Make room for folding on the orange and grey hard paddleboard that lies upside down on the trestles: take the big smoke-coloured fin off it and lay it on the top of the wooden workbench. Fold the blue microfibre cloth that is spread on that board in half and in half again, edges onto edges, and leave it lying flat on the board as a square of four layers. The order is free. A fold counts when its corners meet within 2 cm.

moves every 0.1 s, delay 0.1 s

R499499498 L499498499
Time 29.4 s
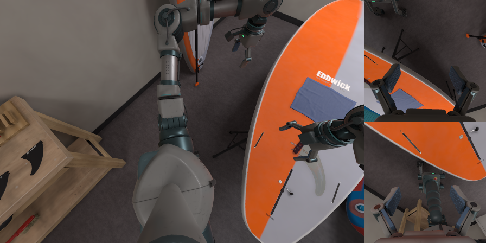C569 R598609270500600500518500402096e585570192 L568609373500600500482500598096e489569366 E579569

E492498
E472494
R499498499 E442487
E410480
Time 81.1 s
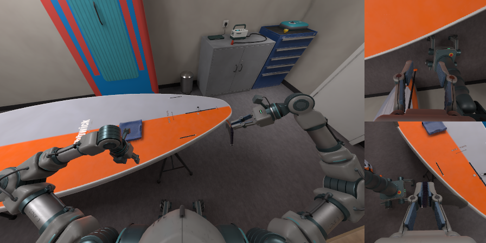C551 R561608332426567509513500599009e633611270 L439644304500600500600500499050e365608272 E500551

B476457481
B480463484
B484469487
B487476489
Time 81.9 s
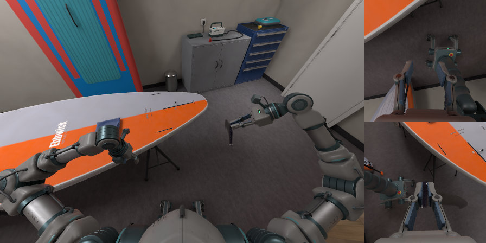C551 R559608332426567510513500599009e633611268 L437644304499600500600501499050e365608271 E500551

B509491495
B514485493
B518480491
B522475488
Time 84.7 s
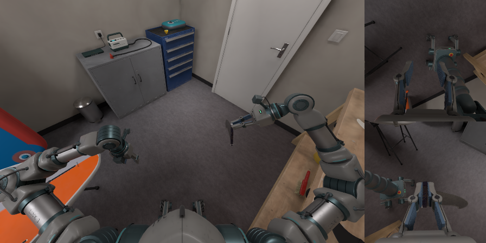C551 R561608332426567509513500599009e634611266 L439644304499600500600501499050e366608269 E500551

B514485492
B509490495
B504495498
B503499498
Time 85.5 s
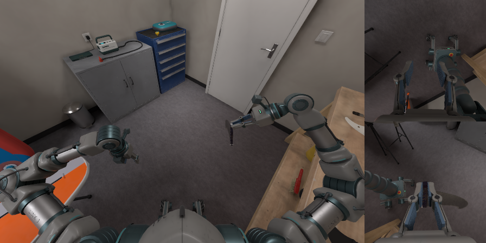C551 R561608333427567510513500599009e637611268 L439644305500600500600500499050e369608270 E500551

B532495468
B538495463
B544494457
B549493452
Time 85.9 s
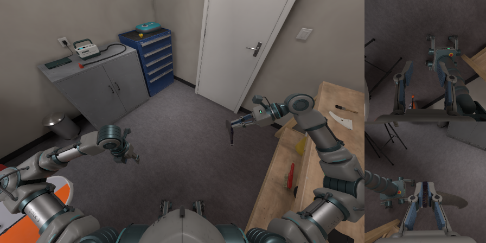C551 R562608332426567510513500599009e636611267 L440644304500600500600500499050e368608268 E500551

B553492448
B557491444
B561490439
B563490437
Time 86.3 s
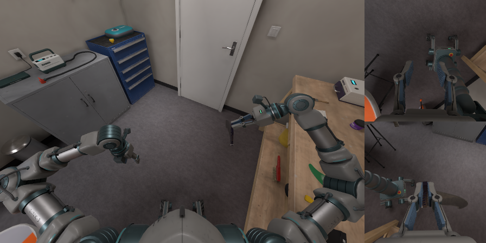C551 R562608332427567510513500599009e636611267 L440644304500600500600500499050e368608266 E500551

B567489434
B569489432
B570488430
B570488430
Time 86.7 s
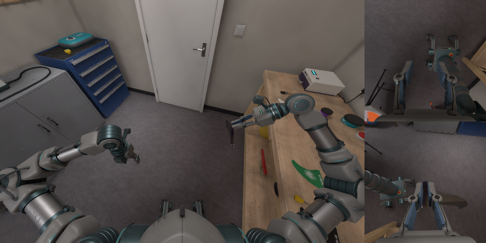C551 R562608332427567509513500599009e636611266 L440644304500600500600500499050e368608264 E500551

B570488431
B570488431
B568488432
B567489433
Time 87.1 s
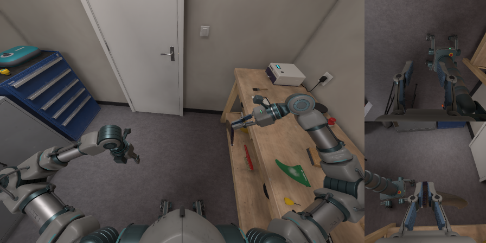C551 R562608332426567509513500599009e636611266 L440644304500600500600500499050e368608264 E500551

B565490436
B562490439
B557491442
B554491446
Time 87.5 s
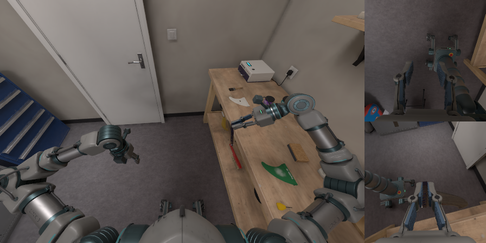C551 R562608332426567509513501599009e636611266 L440644304500600500600500499050e368608265 E500551

B549492451
B545493456
B540495461
B533496467
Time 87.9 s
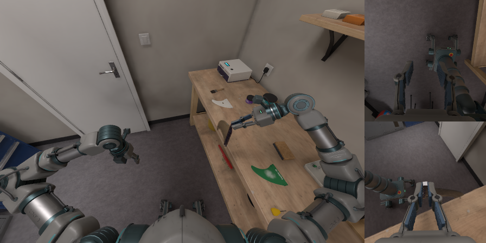C551 R561608332426567509513501599009e636611266 L439644304500600500600500499050e368608267 E500551

B527496472
B521497479
B515498485
B509499491
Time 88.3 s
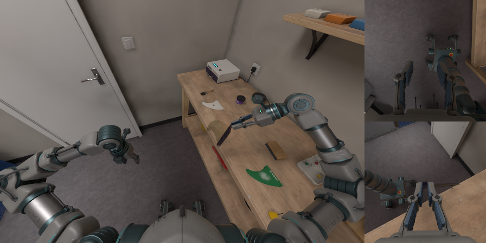C551 R561608332426567509513501599009e636611266 L439644304500600500600500499050e368608270 E500551

hold
hold
hold
hold
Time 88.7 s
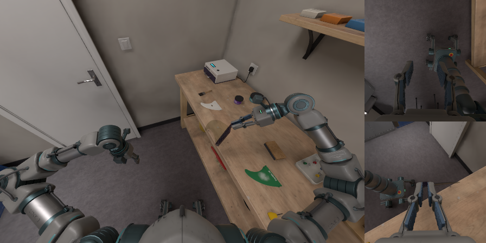C551 R561608332426567509513500599009e636611267 L439644304500600500600500499050e368608272 E500551

hold
hold
hold
R499494498
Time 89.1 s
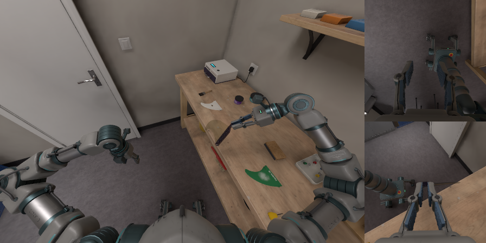C551 R561608332426567509513501599009e637611267 L439644304500600500600500499050e369608272 E500551

R499489499
R499483499
R499478499501500499500
R500475500501500498500
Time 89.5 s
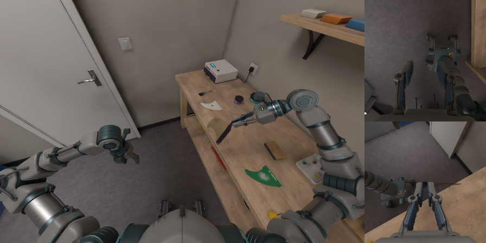C551 R561603332427567509513501599009e636609268 L439644304500600500600500499050e369608272 E500551

R504476501500499497500
R513482503500499495500
R522489505500500493500
R530495507500500490500
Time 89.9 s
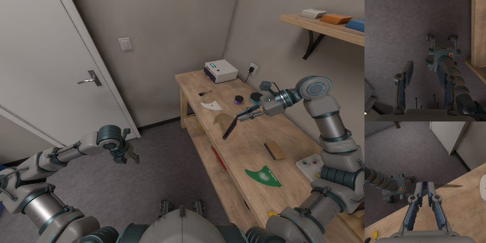C551 R565595334431572508512500599009e633605273 L439644304500600500600500499050e369608272 E500551

R535498509499500488500e494490506
R537500510499500487500e493487507
R537500509499500487500
R537500509499500487500
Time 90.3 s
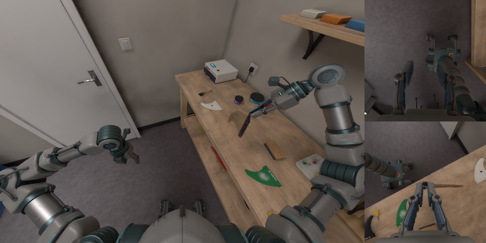C551 R581595338445583506512500599009e630600275 L439644304500600500600500499050e369608272 E500551

R537499509500500487500e493482504
R536500510500500487500e494475498
R537499509499501487500e492470497
R537499509499501487500e490471497
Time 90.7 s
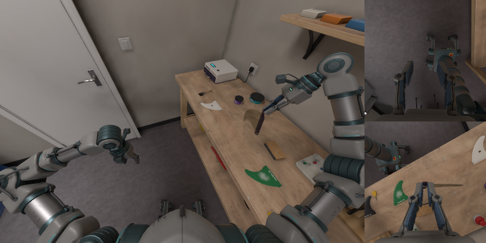C551 R597595343461592504512500599009e627593276 L439644304500600500600500499050e368608272 E500551

R537500509500500487500e489474499
R535499509500500487500e487478503
R533499507500500488500e487482506
R524499505500500491500e489488506
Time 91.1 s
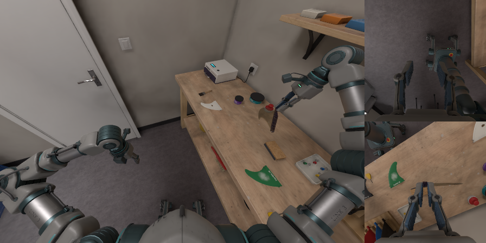C551 R613596347478598502512500599009e623582275 L439644304500600500600500499050e368608272 E500551

R515499503500500493500e492494506
R507498501e495498505
Re496498504
hold
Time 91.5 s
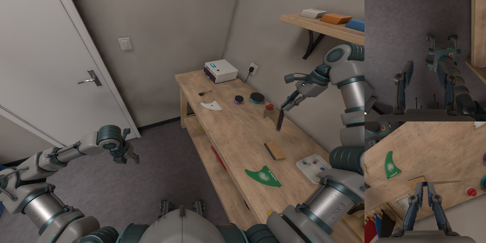C551 R619596348486599502512500599009e620579276 L439644304500600500600500499050e368608271 E500551

hold
hold
hold
R498498498
hold
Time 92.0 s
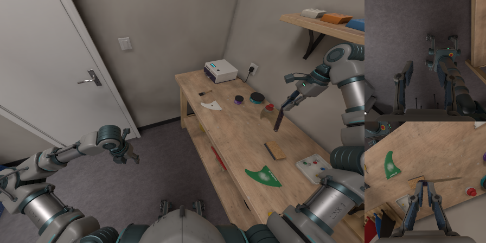C551 R619596348486599502512500599009e620578276 L439644304500600500600500499050e368608271 E500551

hold
hold
R498503498500500499500
R495508498
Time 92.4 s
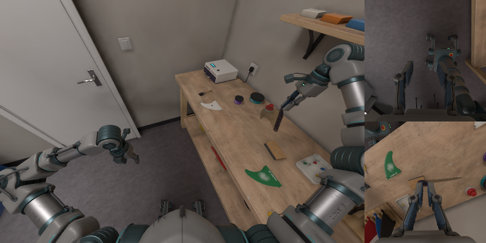C551 R619596348486599502512500599009e620578276 L439644304500600500600500499050e368608271 E500551

R491513499500500498500
R487516500500500498500
R480516501500500497500
R472513502500500497500
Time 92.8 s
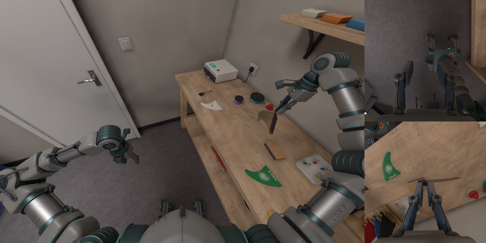C551 R615603349489599501512500599009e623581275 L439644304500600500600500499050e368608271 E500551

R469512502500500497500
R468514502500500498500e496499505
R468517502500500498500
R467519502500500497500
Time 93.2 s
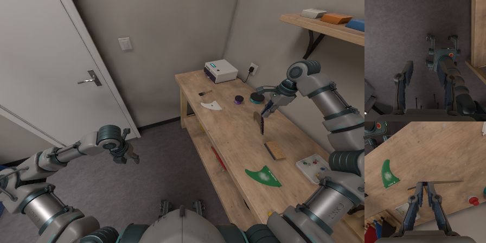C551 R601610350494600501512500599009e623582276 L439644304500600500600500499050e369608272 E500551

R467522502499500497500
R468524503499500498500
R470527503500500498500
R472530502500500497500e491504513
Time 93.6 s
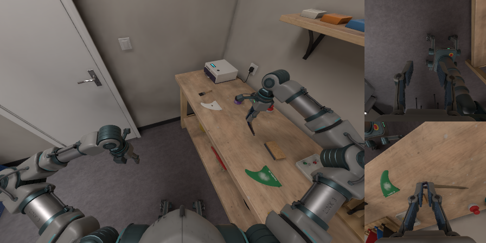C551 R587621352499600500513500599009e620584280 L439644304500600500600500499050e369608272 E500551

R475531501499500497500e490504513
R478533501499500497500e491508514
R483535500500500498500e493509513
R487535500500500498500
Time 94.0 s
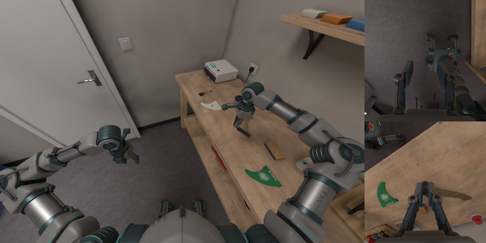C551 R577637353505600500513500599009e617586285 L440644304500600500600500499050e369608271 E500551

R490534499
R491533499500500499500
R494529499
R497525499
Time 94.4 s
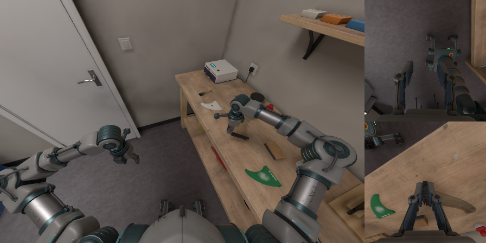C551 R572652354508600500512499599009e616591289 L439644304500600500600500499050e369608271 E500551

R499523499e497508506
R499521499
R499516498
R499511498500500500500
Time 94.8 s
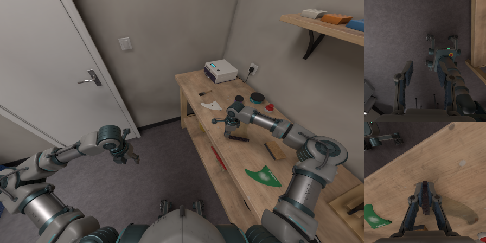C551 R572663354507600500512500599009e615595291 L440644304500600500600500499050e369608271 E500551

R500505499
hold
hold
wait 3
R502498499
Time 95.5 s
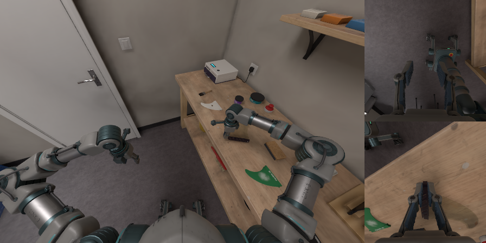C551 R571665354508600500512500599009e615596292 L439644304500600500600500499050e369608271 E500551

hold
hold
R500498499
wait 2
R500500499
R500503499
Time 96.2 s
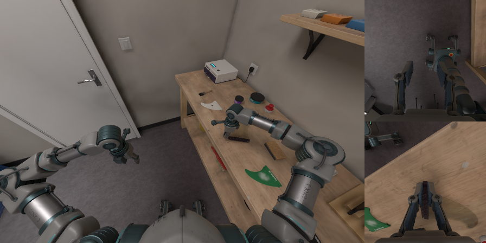C551 R572665354507600500512500599009e615596291 L439644304500600500600500499050e369608271 E500551

R500504499
R500504499
R500504499
R500504498
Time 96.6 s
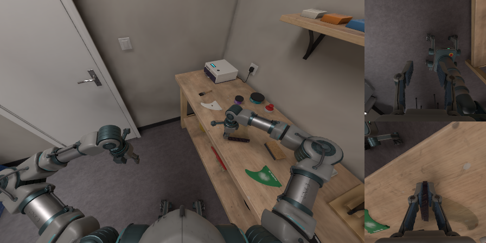C551 R572667354508600499512500599009e615597292 L440644304500600500600500499050e369608271 E500551

R501504498
R501505499
R500505499
R500499499
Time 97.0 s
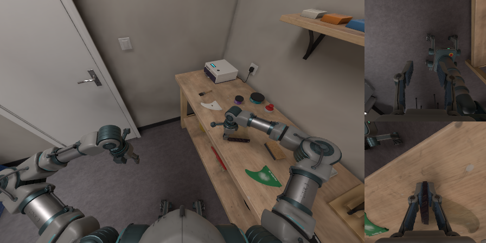C551 R572670354508600500512500599009e615599292 L440644304500600500600500499050e369608271 E500551

hold
hold
hold
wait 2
R500499499500500500510
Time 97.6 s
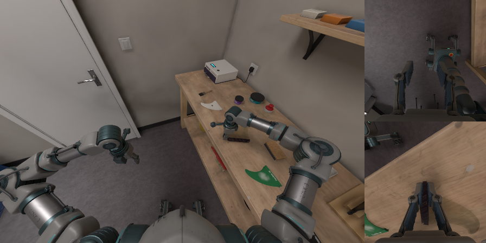C551 R572670354508600500512500599009e615599292 L440644304500600500600500499050e369608272 E500551

hold
R500498499500500500513
hold
R500497499500500500506
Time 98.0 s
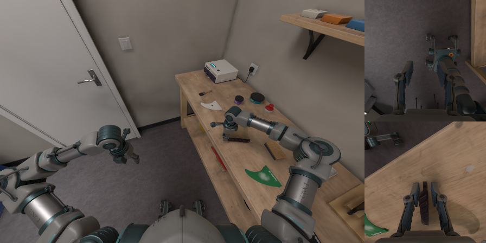C551 R572670354508600499512500599024e615599292 L440644304500600500600500499050e369608271 E500551

R501493499
R501486499
R499476497
R496467495
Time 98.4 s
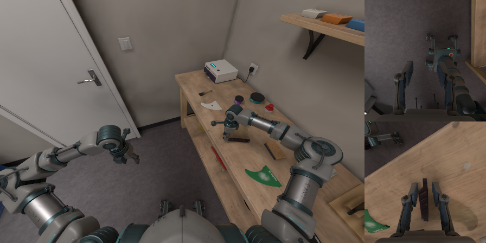C551 R572666354508600499512500599030e615598292 L439644304500600500600500499050e369608271 E500551

R491461491
R485460486e495481497
R481460482e493478497
R479462480
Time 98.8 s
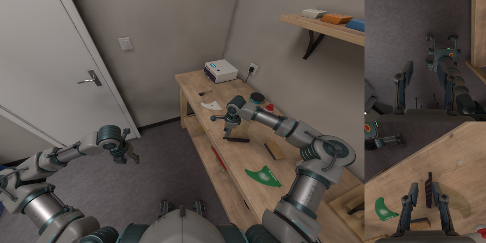C551 R567649350507600500512499599030e615591290 L439644304500600500600500499050e369608271 E500551

R482469483
R487479488
R493488493
hold
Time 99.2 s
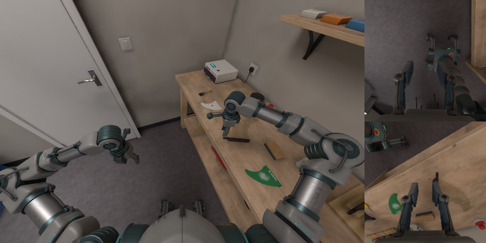C551 R560638344508600500512499599030e613585288 L440644304500600500600500499050e369608272 E500551

hold
hold
hold
hold
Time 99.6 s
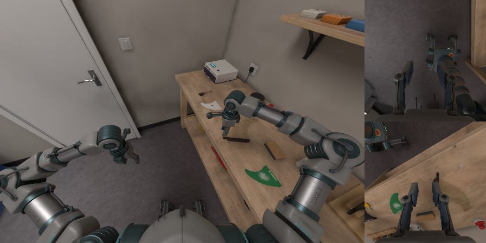C551 R559638343507600499512500599030e613584288 L440644304500600500600500499050e369608272 E500551

hold
R501499499
hold
hold
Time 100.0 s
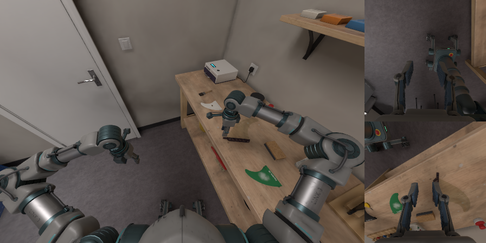C551 R559638343507600499512500599030e613584288 L440644304500600500600500499050e369608272 E500551

hold
hold
hold
hold
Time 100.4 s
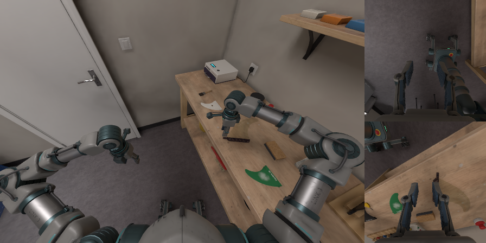C551 R559638343507600499512500599030e613584288 L440644304500600500600500499050e369608272 E500551

done
